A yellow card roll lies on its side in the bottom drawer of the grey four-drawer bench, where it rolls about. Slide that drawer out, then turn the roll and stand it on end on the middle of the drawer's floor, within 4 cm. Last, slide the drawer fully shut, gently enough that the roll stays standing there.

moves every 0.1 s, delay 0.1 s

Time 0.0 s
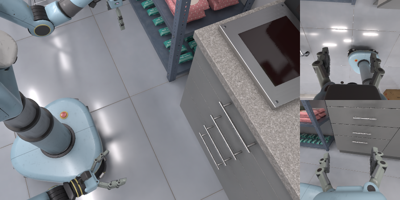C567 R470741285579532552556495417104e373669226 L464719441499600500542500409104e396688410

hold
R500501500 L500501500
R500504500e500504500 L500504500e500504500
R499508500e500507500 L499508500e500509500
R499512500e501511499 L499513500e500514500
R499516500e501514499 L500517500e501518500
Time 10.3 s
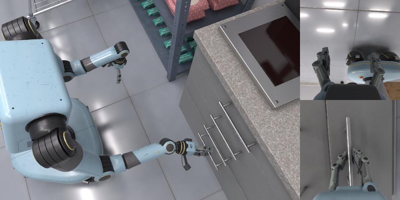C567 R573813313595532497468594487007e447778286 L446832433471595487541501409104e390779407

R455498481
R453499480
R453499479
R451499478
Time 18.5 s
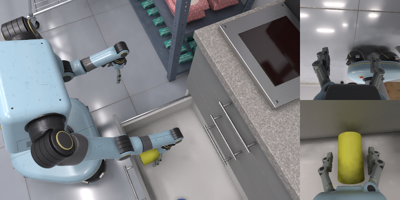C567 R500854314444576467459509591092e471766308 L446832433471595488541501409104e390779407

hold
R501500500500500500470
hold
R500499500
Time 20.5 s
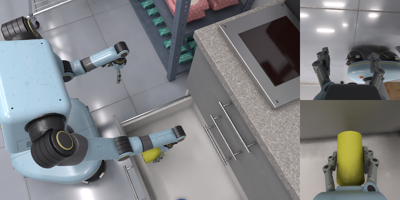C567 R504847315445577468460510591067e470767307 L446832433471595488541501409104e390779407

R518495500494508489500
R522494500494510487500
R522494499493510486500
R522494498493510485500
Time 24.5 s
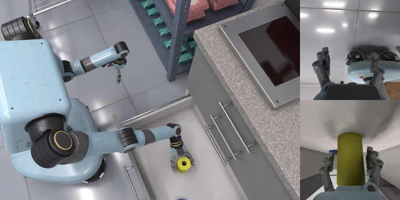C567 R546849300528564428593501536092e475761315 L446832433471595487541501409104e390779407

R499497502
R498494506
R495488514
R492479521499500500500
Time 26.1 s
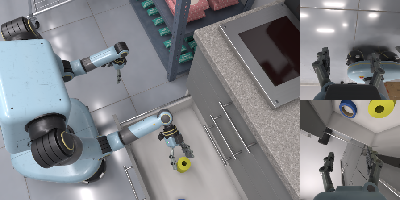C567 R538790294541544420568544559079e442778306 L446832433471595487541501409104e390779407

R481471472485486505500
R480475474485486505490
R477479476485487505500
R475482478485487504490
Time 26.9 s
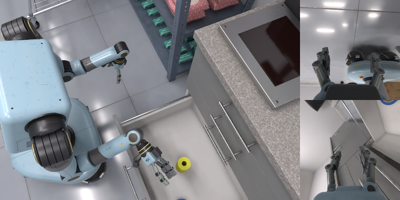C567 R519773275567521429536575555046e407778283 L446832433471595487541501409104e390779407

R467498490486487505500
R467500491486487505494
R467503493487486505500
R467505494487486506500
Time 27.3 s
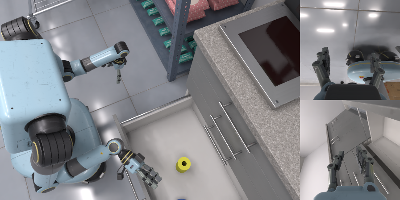C567 R505773271579513440520587545034e385767270 L446832433471595487541501409104e390779407

R467507495487487506500
R468509497488487506500
R469513498488486507500
R470517499489486508500
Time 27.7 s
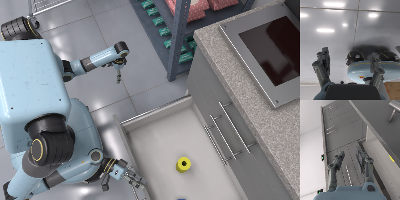C567 R491776269589511455504595531034e370751259 L446832433471595487541501409104e390779407

R472522500489487509500
R474525501489487509500
R476528502490486509500
R479531503490486509500
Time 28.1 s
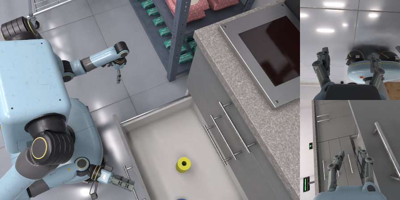C567 R479786269594517471487598514034e363738251 L446832433471595487541501409104e390779407

R482533503490486509500
R485536504490486509500
R494539506491486509500
R504539508492486508500
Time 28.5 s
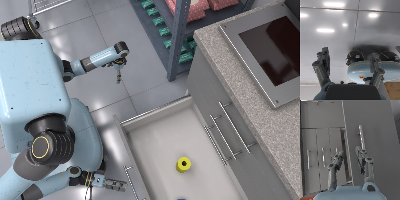C567 R472801271596526488473596495034e365736247 L446832433471595488541501409104e390779407

R518529505495491505500
R527518501
R525509499
R517505499500500501500
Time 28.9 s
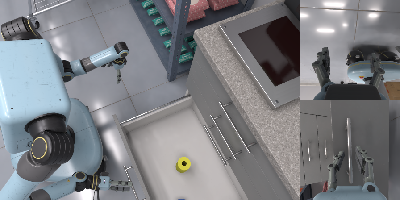C567 R480812273595531496469594486034e374744243 L446832433471595488541501409104e390779407

R508502500
hold
hold
hold
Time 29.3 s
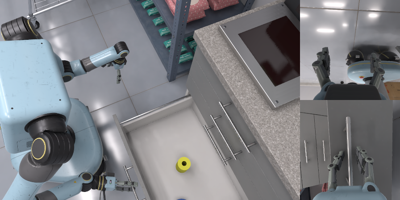C567 R483813272595531496468594486034e376745243 L446832433471595488541501409104e390779407

R500500500500500500466
hold
hold
hold
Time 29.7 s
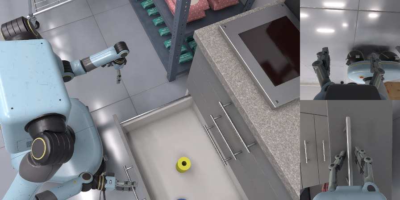C567 R483813272595531496468594486013e376745243 L446832433471595488541501409104e390779407

hold
hold
hold
hold
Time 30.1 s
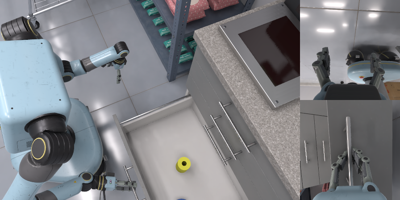C567 R483813272595532496468594487007e376745243 L446832433471595488541501409104e390779407

R501500500
R504500502
R511500505
R520500508
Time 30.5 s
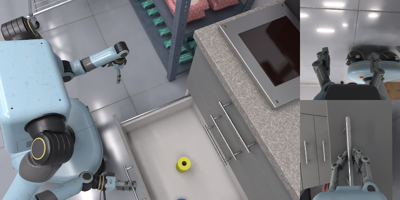C567 R485813273595532495468594488006e376746243 L446832433471595488541501409104e390779407

R529500512
R536500515
R542500518
R547500520
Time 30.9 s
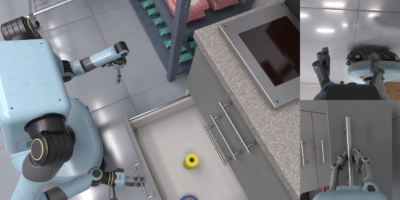C567 R498813279595532495468594487006e384756247 L446832433471595488541501409104e390779407

R549500521
R548499521
R547499521
R548499521
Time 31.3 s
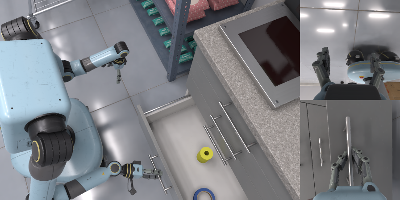C567 R519813288595532496468594487006e398768256 L446832433471595488541501409104e390779407

R548499521
R548499520
R547499520
R547499520
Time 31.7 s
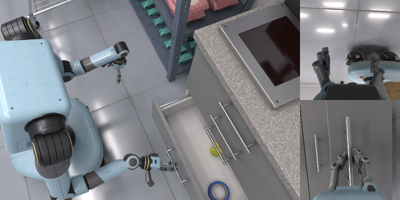C567 R539813298595532496468594488006e415776267 L446832433471595488541501409104e390779407

R548499520
R548499520
R546499519
R543499518
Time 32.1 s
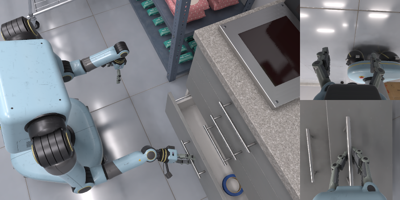C567 R559813307595532496468594488006e433779278 L446832433471595488541501409104e390779407

R537499516
R530498513
R522498509
R516498506
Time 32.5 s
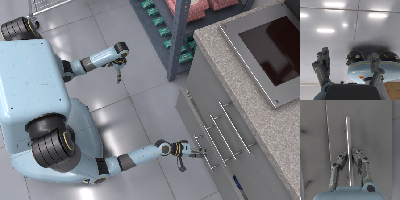C567 R573813313595532496468594488006e446778286 L446832433471595488541501409104e390779407

R512498504
R509498503
R506498501
R502498500
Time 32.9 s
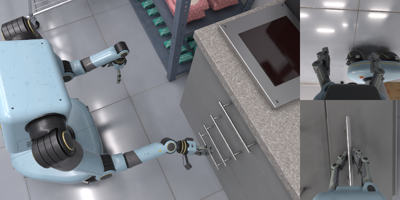C567 R578813315595532497468594488006e451777289 L446832433471595488541501409104e390779407

R502498500
hold
R501498499
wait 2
R501498499498499499527
hold
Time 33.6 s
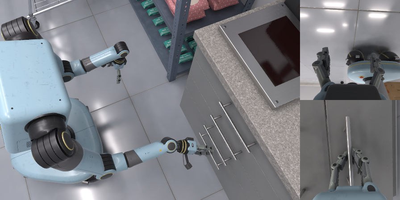C567 R578813315595532496468594488006e451777290 L446832433471595488541501409104e390779407

hold
hold
R499501499
hold
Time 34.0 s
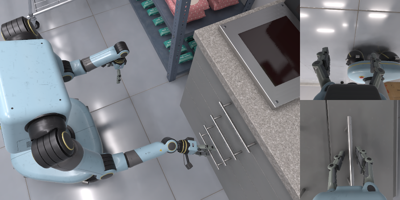C567 R578812315595531496468594487034e452777290 L446832433471595487541501409104e390779407

R497499500
R491497499
R481495499500500500508
R469492498
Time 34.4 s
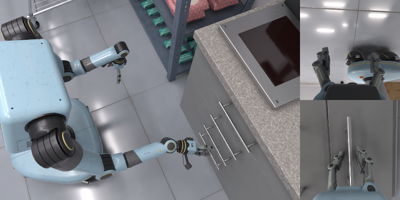C567 R576812315595531496468594486034e448778288 L446832433471595487541501409104e390779407

R462490498500500500512
R459489497
R465490498
R476493498
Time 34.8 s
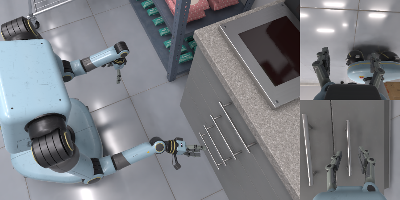C567 R560808314595532496468594486048e432780284 L446832433471595487541501409104e390779407

R487496499
hold
hold
hold
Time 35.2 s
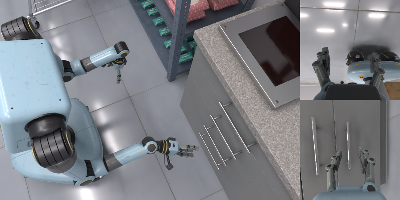C567 R555807313595531496468594486048e429780283 L446832433471595488541501409104e390779407

hold
hold
hold
hold
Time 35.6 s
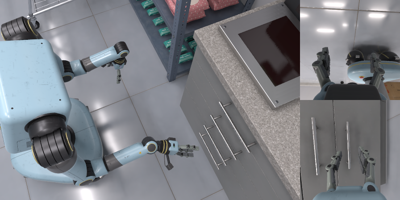C567 R555807313595531496468594486048e429780283 L446832433471595488541501409104e390779407

hold
hold
hold
hold
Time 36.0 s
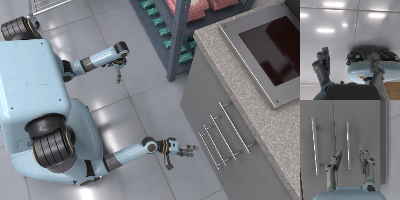C567 R555807313595531496468594486048e429780283 L446832433471595488541501409104e390779407

done
